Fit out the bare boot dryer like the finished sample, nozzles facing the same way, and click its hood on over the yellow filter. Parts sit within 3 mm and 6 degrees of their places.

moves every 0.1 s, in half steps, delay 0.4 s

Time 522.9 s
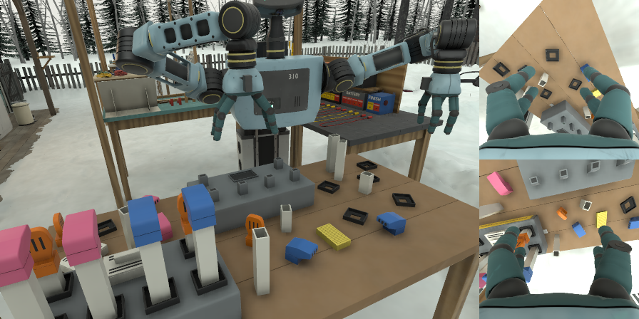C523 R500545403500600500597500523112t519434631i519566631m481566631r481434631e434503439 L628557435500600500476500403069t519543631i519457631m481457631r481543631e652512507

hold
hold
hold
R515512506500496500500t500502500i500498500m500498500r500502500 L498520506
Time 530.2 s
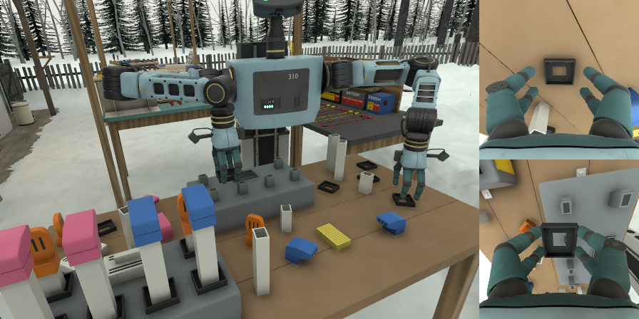C523 R483582422501600499467501594046t519470630i519532631m481531631r481470631e412527456 L624611444500600500477500403069t519543631i519457631m481457631r481543631e655532509

hold
hold
hold
hold
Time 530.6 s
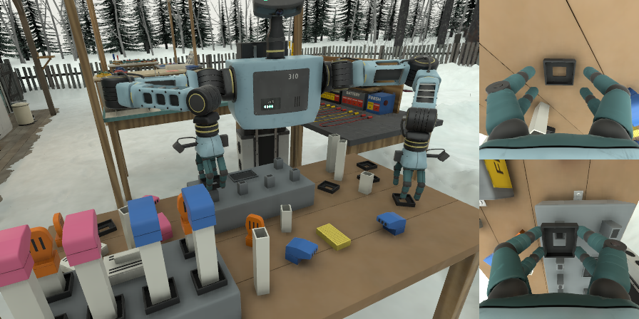C523 R476588422501600500460501592046t519470630i519532631m481531631r481470631e409531460 L624611444501600500477500403069t519543631i519457631m481457631r481543631e655532509

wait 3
R501506503 L500516500
R503514503502498501500 L500534500
R504522501 L500542500
R502524501 L499540502t500495500i500505500m500505500r500495500
R499530502 L499528502
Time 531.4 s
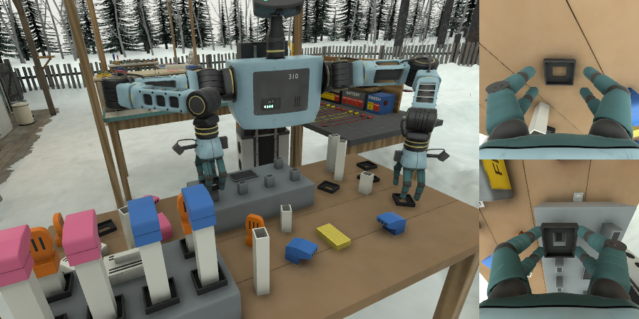C523 R476588422500600499460500592046t519470630i519532631m481531631r481470631e409531460 L624611444501600500477500403069t519543631i519457631m481457631r481543631e655532509

R499536504 L499520502r500495500
R499540504 L499510502t500495500i500505500m500505500r500495500
R499536502t500516496i500474492m500474492r500525493 Lt500495500i500505500m500505500r500495500
R499528502t500505499i500491498m500491498r500509498 Lt500495500i500505500m500505500r500495500
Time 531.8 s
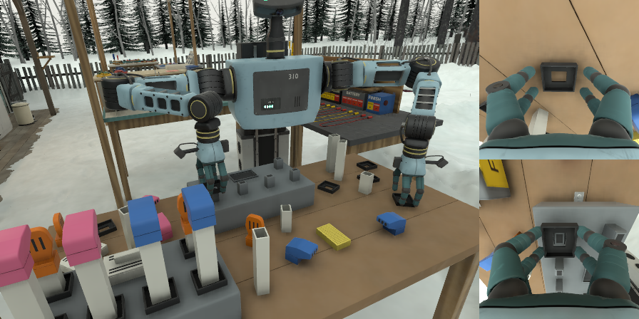C523 R476592422500600500459499591046t519470630i519532631m481531631r481470631e410531459 L624618443500600500477500403066t519541631i519459631m481459631r481541631e655533506

R499518502t500499500i500501500m500501500r500499500 Lt500500499i500500499m500500499r500495500
Rt500497500i500503500m500503500r500497500 Lt500495499i500508499m500507499r500493499
Rt500495500i500505500m500505500r500495500 L499496502t500486497i500521496m500521496r500480496
Rt500492500i500507500m500507500r500492500 L495478502500502500500t500478495i500533491m500533491r500469491
